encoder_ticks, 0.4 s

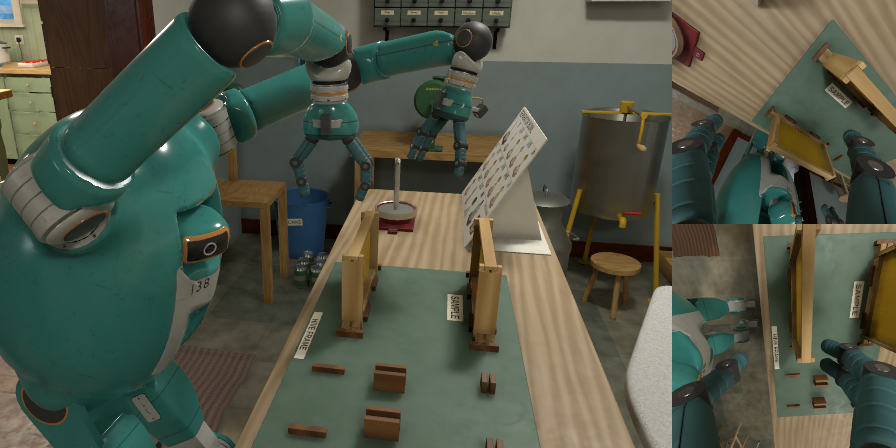R joints 147 38 -92 101 128 -78 85, 355 59 240, 3 1 -100, 100 2 3, 80, tips 0 -49 146, 12 48 147, -12 48 147. L joints 117 68 -78 69 -62 109 -22, 521 276 240, -22 -14 -96, 58 -81 -1, 126, tips 0 75 145, 12 -74 147, -12 -74 147. Torso joints 440. Base. Camera 537 -867 534, -17 92 -35, 98 19 0
3725,2480,1001,3192,3510,1162,3020,80,0,-49,146,12,48,147,-12,48,147,3374,2820,1160,2838,1346,3292,1800,126,0,75,145,12,-74,147,-12,-74,147,440,0,0,2048

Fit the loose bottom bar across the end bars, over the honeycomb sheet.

done
